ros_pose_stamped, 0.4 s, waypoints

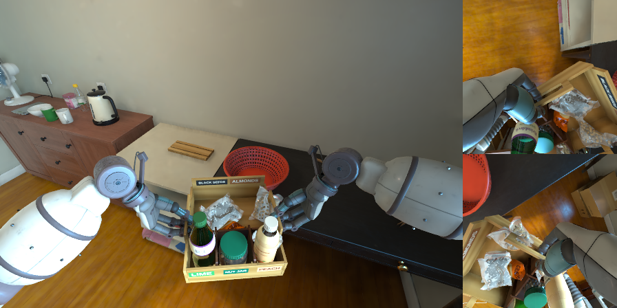R 573 -64 1003, -21 85 -48, 9 -47 -88, 4, tips 20 52 151, 29 75 154, 5 78 154. L 518 197 1007, 19 -86 -47, 11 -46 88, 6, tips 20 -49 152, 28 -74 153, 4 -76 153. Base. Head 8 36. Camera 146 13 1541, 80 11 -59, 14 -99 0
right_pose: {position: {x: 0.5734, y: -0.0643, z: 1.0032}, orientation: {x: -0.854, y: -0.092, z: 0.067, w: 0.507}}
right_gripper: {position: 0.0037}
right_thumb: {thumb_x: 0.0202, thumb_y: 0.0525, thumb_z: 0.1511}
right_index: {index_x: 0.0291, index_y: 0.0753, index_z: 0.1540}
right_middle: {middle_x: 0.0049, middle_y: 0.0779, middle_z: 0.1539}
left_pose: {position: {x: 0.5183, y: 0.1972, z: 1.0066}, orientation: {x: 0.853, y: 0.094, z: 0.053, w: 0.511}}
left_gripper: {position: 0.0057}
left_thumb: {thumb_x: 0.0204, thumb_y: -0.0489, thumb_z: 0.1519}
left_index: {index_x: 0.0284, index_y: -0.0740, index_z: 0.1533}
left_middle: {middle_x: 0.0043, middle_y: -0.0760, middle_z: 0.1534}
base: {forward: 0.0000, left: 0.0000, turn_left: 0.000}
head: {pan: 0.141, tilt: 0.627}

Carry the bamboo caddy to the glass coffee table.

right_pose: {position: {x: 0.5748, y: -0.0692, z: 1.0092}, orientation: {x: -0.853, y: -0.088, z: 0.068, w: 0.510}}
right_gripper: {position: 0.0000}
right_thumb: {thumb_x: 0.0260, thumb_y: 0.0776, thumb_z: 0.1400}
right_index: {index_x: 0.0290, index_y: 0.0545, index_z: 0.1453}
right_middle: {middle_x: 0.0055, middle_y: 0.0649, middle_z: 0.1488}
left_pose: {position: {x: 0.5169, y: 0.2001, z: 1.0123}, orientation: {x: 0.852, y: 0.095, z: 0.054, w: 0.512}}
left_gripper: {position: 0.0003}
left_thumb: {thumb_x: 0.0244, thumb_y: -0.0722, thumb_z: 0.1427}
left_index: {index_x: 0.0290, index_y: -0.0527, index_z: 0.1440}
left_middle: {middle_x: 0.0056, middle_y: -0.0631, middle_z: 0.1475}
base: {forward: 0.0033, left: 0.0009, turn_left: 0.026}
